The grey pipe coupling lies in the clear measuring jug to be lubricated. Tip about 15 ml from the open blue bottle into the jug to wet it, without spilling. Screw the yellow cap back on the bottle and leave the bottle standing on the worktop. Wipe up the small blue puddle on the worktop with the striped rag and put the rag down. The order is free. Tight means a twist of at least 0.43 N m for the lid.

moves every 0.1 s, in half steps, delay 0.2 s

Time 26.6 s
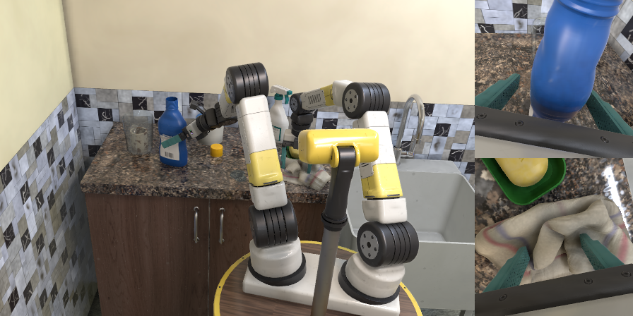C530 R561732640500600500598500478085e593629565 L443712655425558534541500591110e509618563

hold
R502500498500500500492 L502496498500500500492
hold
R502500498500500502492 L502498498500500500492
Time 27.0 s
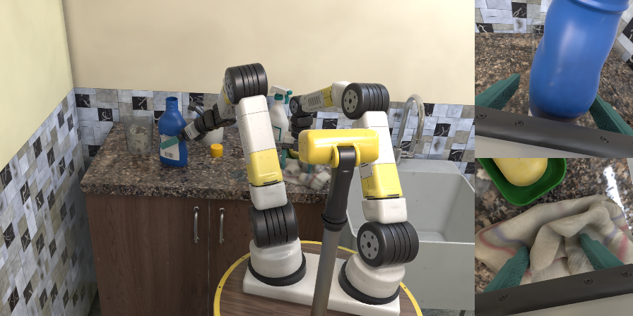C530 R561734640500600500598500478085e592630566 L442713656426557534542500591110e508619564

hold
L502498498500500502492
hold
L502498496500500500492
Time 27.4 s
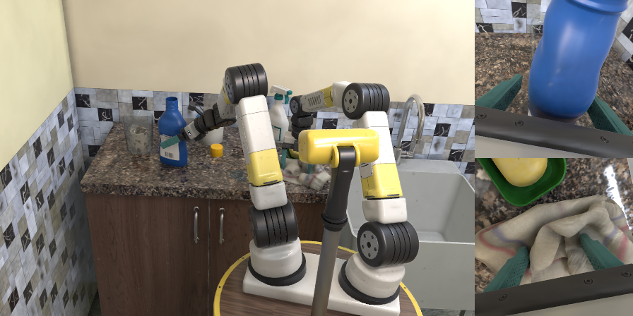C530 R561734640500600500598500478085e593630566 L442712656425557534541500591094e508619564

hold
R500500498502500500492 L502498498502500500492
L502498498
R500498496500500500492 L502498498500500500492
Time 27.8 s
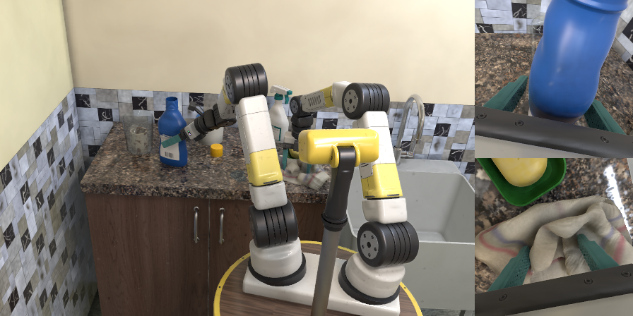C530 R561734640500600500598500478069e593630566 L442713656425557534542500591078e508619564

R502498496 L502496498
R502498498500500500492 L502496498500500500492
hold
R502500498500500502492 L502498496500500500492
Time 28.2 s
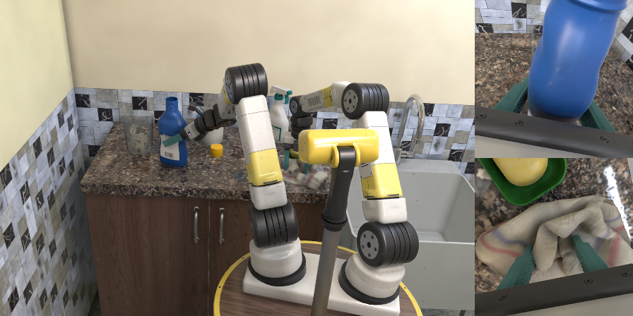C530 R561734640500600500598500478054e592630566 L442712656425557534542500591062e508619564

hold
R502498498500500500492 L502498498500500500492
hold
R502500498502500500492
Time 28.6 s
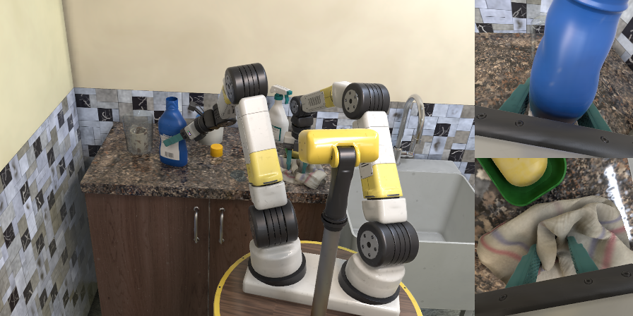C530 R561734640500600500598500478038e593630566 L442712656425557534542500591061e508619564

hold
R502498496500500500492
hold
R500500498500500500492
